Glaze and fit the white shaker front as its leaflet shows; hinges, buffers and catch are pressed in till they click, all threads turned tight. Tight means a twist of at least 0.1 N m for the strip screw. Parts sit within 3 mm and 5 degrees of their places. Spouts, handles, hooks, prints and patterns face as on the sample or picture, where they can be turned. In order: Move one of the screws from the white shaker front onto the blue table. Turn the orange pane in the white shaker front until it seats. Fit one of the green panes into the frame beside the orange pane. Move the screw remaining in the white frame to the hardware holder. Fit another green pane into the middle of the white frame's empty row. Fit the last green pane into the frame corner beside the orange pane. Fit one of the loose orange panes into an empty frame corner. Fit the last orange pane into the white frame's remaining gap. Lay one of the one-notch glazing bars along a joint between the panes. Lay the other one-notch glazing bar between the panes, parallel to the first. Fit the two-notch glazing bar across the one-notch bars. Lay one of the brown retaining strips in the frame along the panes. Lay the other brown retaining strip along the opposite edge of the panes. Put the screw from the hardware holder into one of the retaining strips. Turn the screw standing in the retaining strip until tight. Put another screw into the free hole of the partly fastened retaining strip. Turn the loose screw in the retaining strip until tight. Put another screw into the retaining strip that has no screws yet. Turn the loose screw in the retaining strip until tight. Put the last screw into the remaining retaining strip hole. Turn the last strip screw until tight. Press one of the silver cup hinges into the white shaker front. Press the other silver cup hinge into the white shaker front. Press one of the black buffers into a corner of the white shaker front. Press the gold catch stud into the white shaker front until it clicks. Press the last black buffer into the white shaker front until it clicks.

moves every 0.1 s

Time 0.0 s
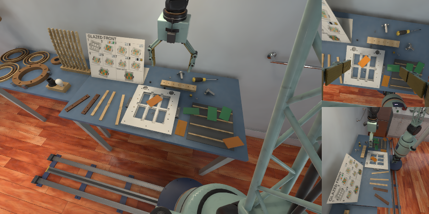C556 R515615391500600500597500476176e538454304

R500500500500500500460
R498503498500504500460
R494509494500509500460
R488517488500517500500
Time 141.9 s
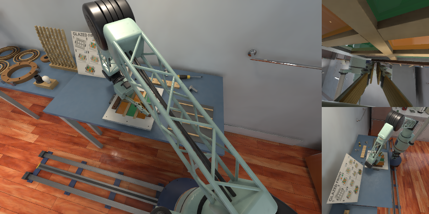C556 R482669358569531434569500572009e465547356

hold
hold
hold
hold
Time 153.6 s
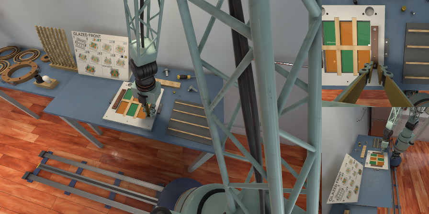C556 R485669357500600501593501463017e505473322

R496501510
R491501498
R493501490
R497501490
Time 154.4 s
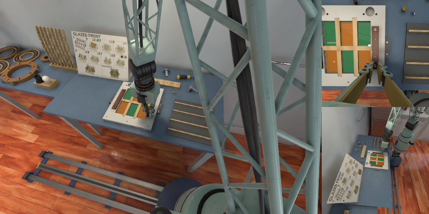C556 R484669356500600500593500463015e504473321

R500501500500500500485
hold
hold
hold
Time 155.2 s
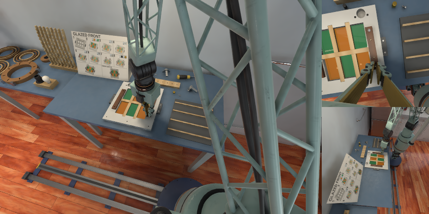C556 R484669356500600500581500442009e504473321

R500501500500541500500
R500500500500542500500
R500500500500541500500
R500500500500541500500
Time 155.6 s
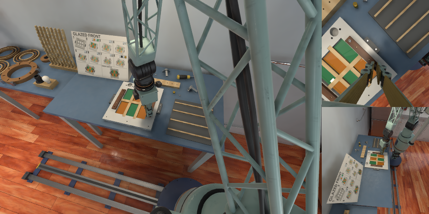C556 R484669356500600500540500408010e504473321

R500500500500538500500
R500500500500523500500
R500500500500508501500
hold
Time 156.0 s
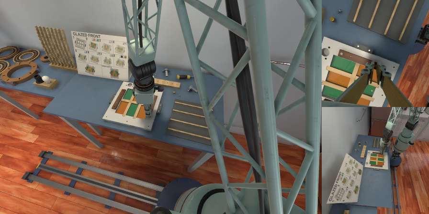C556 R484669355500600500497500400009e504473321

hold
R500500500500514498500
R500500500500529499500
R500501500500535502500
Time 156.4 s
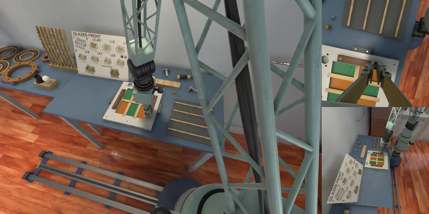C556 R484669355501600500476500403009e503473321

R500501500501535501500
R500500500500534500500
R500500501499532500500
R500501501500520500500
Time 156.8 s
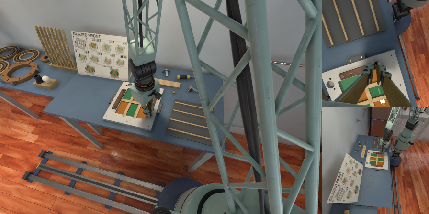C556 R484669355500600499431499427009e504473321

hold
hold
hold
R500500501499500500511
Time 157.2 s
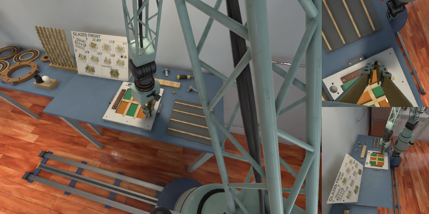C556 R484669355499600500427499432009e504473321

hold
hold
hold
R500500500500499500500
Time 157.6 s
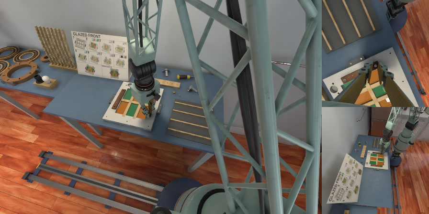C556 R484668356500600500427500432020e504473321

R501493501500497500500
R501486504500493500500
R503488510500483500500
R504497518500473500500
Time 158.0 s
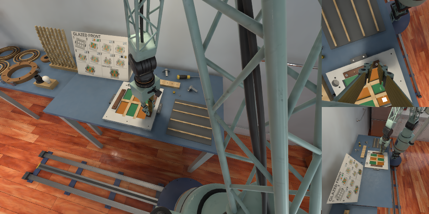C556 R484665357500600500433500426020e506470319

R505501522500467500500
R505500523500464500500
R506500523500464500500
R506501523501464500500
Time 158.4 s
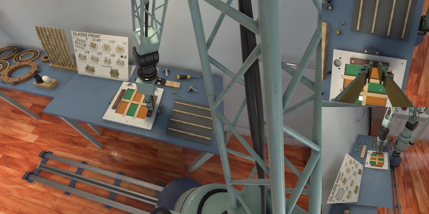C556 R487664367500600499484499401020e509473324

R506500523501464500500
R506499523501464500500
R506500524501463500500
R506500522501463499500
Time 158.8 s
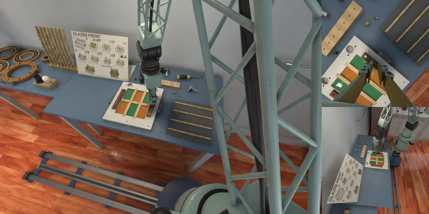C556 R489664378499600499538499408020e512475329

R506500523501464500500
R505501522501465500500
R505502520501469500500
R504503517501475500500
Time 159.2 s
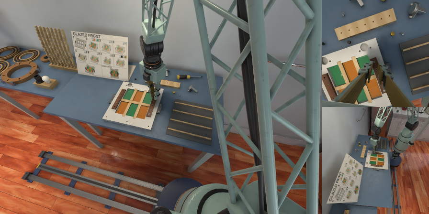C556 R491665386500600499576500435020e514478333

R503508509501486500500
R501512503502495500500
R499509500
hold
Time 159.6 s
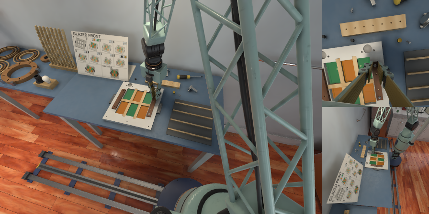C556 R493668389500600500587500450020e514481336

hold
R500501500
R500501500500500500480
hold
R500502500500503500500
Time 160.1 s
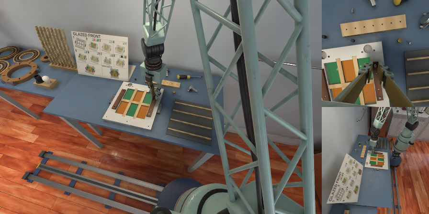C556 R492668390500600500587500450018e514481336

R500501500500517500500
R500501500500532500500
R500500500500540500500
R500500500500541500500
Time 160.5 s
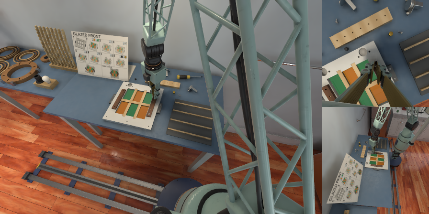C556 R492669390500600500567500425009e514481336

R500501500500541500500
R500501500500540500500
R500501500500540500500
R500501500500537500500
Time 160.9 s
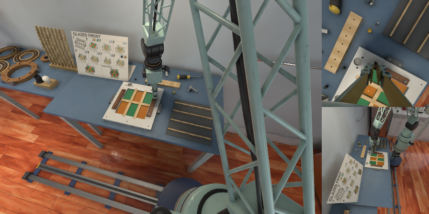C556 R492669390500600500504500400009e514481336

R500501500500524500500
hold
hold
hold
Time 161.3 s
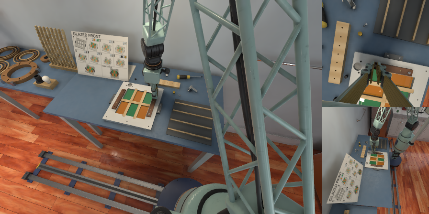C556 R492669389500600500483500402009e514481336

R500501500500514500500
R500501500501529500500
R500501500501535500500
R500501501500535500500
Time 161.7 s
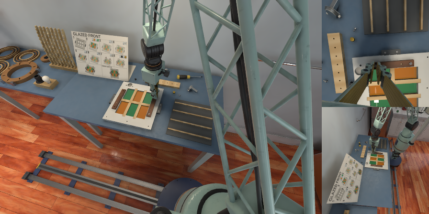C556 R492669389500600501450501413009e514481336

R500501501499534500500
R500501501500532500500
R500501501501520500500
R500501501501507500500
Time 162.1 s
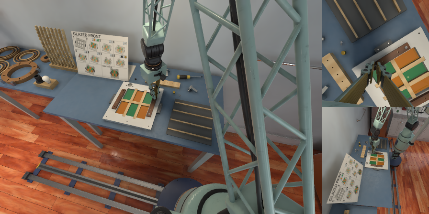C556 R492669389500600500419500442009e514481336

hold
hold
R500501501500500500514
hold
hold
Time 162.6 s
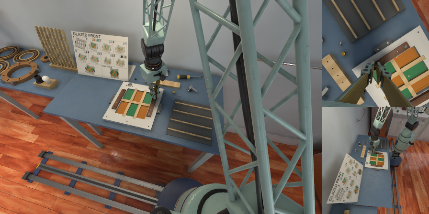C556 R492669389500600500418500443009e514481336

hold
hold
hold
R500500500
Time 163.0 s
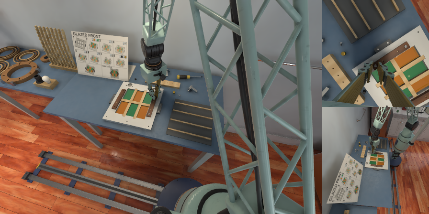C556 R492668390500600500418500443022e514481336

R500491500
R500482502500497500500
R499480512500487500500
R499486523499476500500
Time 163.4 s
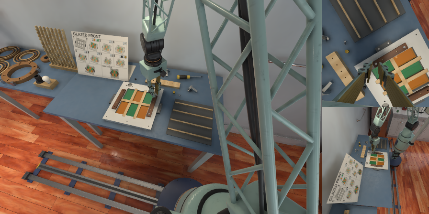C556 R492662392500600501423500436023e515478334

R499494530499468499500
R499498533500465499500
R498501534500464500500
R499501535500464500500
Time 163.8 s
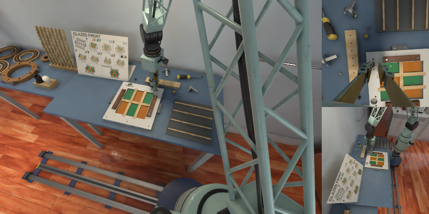C556 R492661403501600499457500410023e516482339

R499500534501464499500
R498501534502464499500
R498500533502464500500
R499501534501464500500
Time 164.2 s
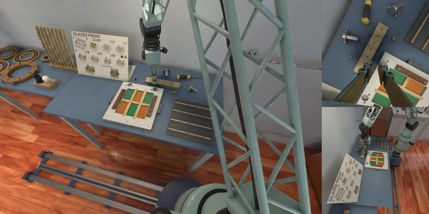C556 R491661420502600500518499402023e516489345

R499500534501464500500
R498501534502464500500
R498500534502464500500
R498501533502465500500
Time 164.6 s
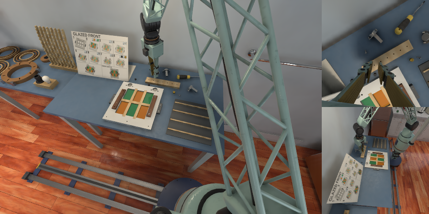C556 R490661435502600500567499426023e516496352

R499503532502467500500
R499506527502471500500
R499512517502482500500
R500518506502493500500
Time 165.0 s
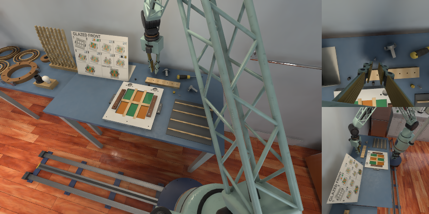C556 R490663446502600501591499459023e516504358

R500513501
hold
hold
R500500499
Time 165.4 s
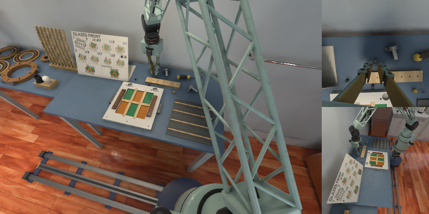C556 R490667446502600503592500460023e516505359

hold
R500504501500503500500
R499511502500507500500
R499517502500507500500
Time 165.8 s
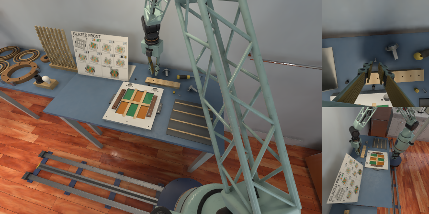C556 R489669447502600503589500455023e515506360

R500517501
R500513500501501500500
R500509499
R500506499
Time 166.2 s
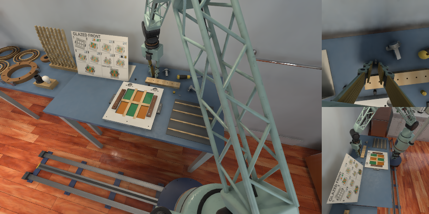C556 R489675447502600503588500452023e514510362

hold
hold
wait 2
R500501501500500500490
R500501501500500500490
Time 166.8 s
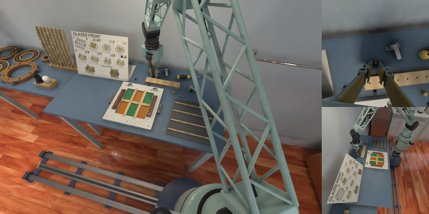C556 R489675447502600503588500452023e514510362

R500501501500500500490
R500501500
R500500500500500500487
R500500500
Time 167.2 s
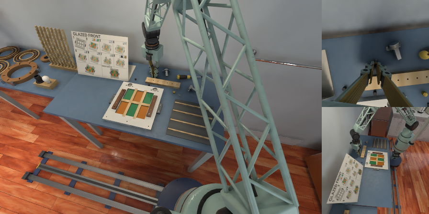C556 R489675447502600503588500452010e514510362

hold
hold
R500495500
R500485500
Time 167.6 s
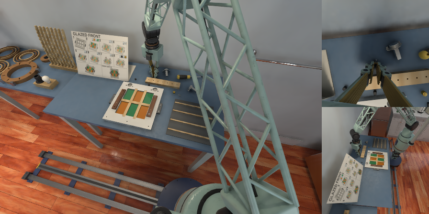C556 R489674447502600503588500452009e514510362

R499471499500499500500
R497458498499497500500
R491456493497490501500
R482465486494479502500
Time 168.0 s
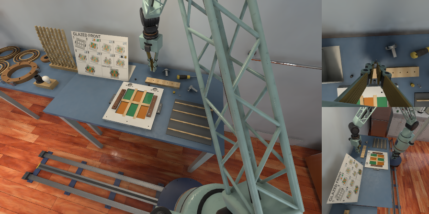C556 R488659446501600503591501459009e516501356

R475481480491472502500
R471492478489468501500
R470499478489466500500
R470502477489466500500
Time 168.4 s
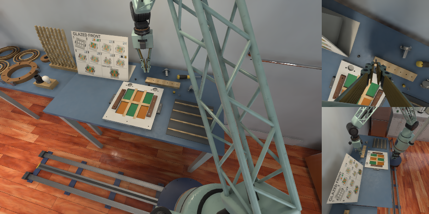C556 R476653437501600490600499504009e510502354

R470502476489466499500
R471501477490466497500
R472501478489467495500
R472501478488468492500
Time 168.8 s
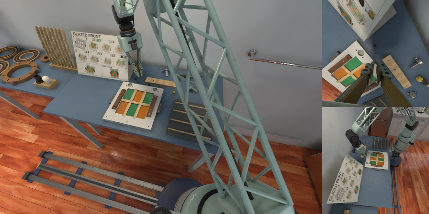C556 R462654426516596478582500557009e497509354

R474501479486470488500
R475501480485472484500
R477502482486473481500
R477502482487473479500
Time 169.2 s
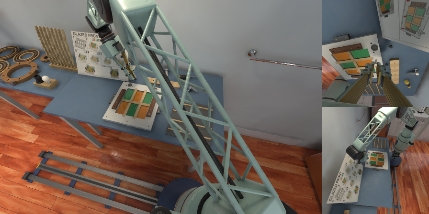C556 R453653418542586472555500583009e476527354

R477501482490473478500
R477501482492472476500
R478500482495472475500
R477500482497472475500
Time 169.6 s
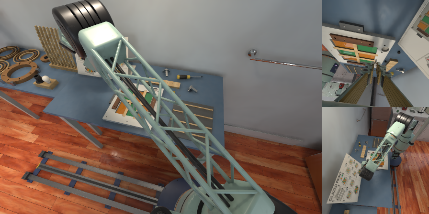C556 R444653411575565486518500598009e452545345

R477500483500473476500
R478501484502474477500
R482504487503478481500
R487510490503484486500
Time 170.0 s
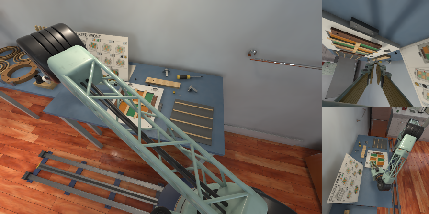C556 R434654404591535521478500598009e434554329

R493516494501491492500
R496520497500496497500
R499521500
R500519501
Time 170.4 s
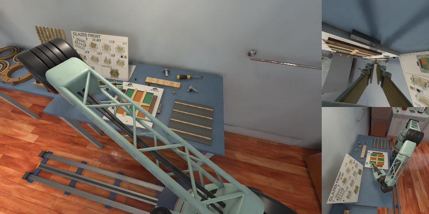C556 R432662403592530526473500596009e429561326

R501515500
hold
hold
hold
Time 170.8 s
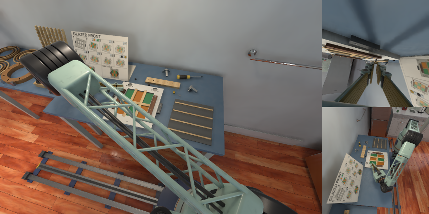C556 R433665402592531526472500596009e428564326

hold
R500503500
R500505501500500501500
R500506501
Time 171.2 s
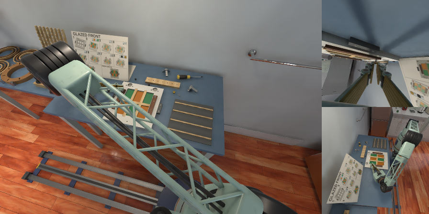C556 R433667403591531526473500596009e428564327

R500505500
R500505500
R500504500
hold
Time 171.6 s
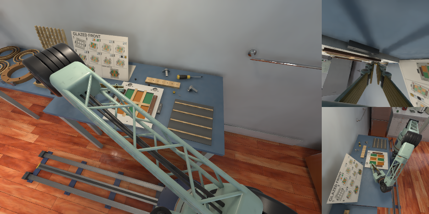C556 R433668403591532526472500596010e428566327

hold
hold
R500500500500500500522
hold
